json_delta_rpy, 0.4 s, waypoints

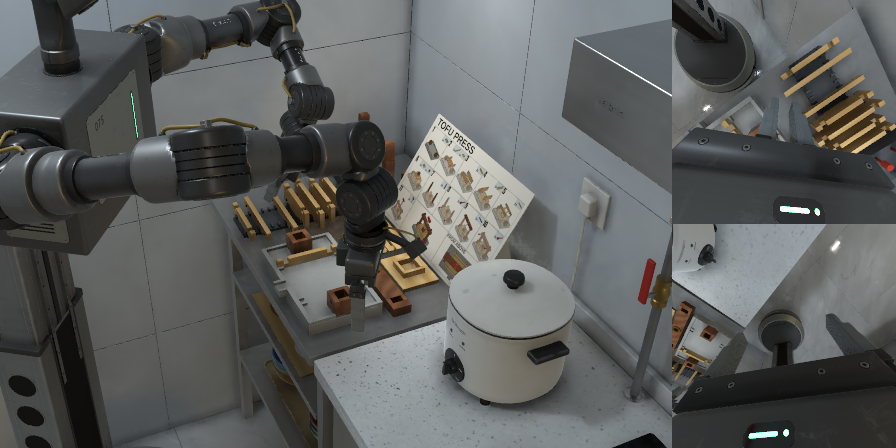R 616 -177 373, 0 0 -100, 0 -100 0, 110. L 290 437 159, -36 8 -93, 21 98 0, 16. Base. Camera 791 -1318 1316, -16 81 -56, 98 19 0

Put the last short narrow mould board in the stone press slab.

{"right": {"position": {"x": 0.3, "y": -0.3, "z": 0.2}}, "left": {"position": {"x": -75.6, "y": 54.2, "z": -35.7}, "rotation": {"roll": 2.2, "pitch": 4.3, "yaw": -30.9}}}
